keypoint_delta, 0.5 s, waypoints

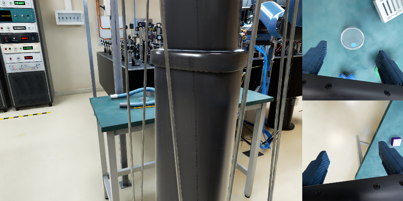R 468 135 938, 0 100 0, -77 0 64, 94. L 229 288 1130, 0 100 0, -77 0 64, 94. Base. Camera 1117, 0 31 95, 100 2 0

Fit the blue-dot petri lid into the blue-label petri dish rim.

done
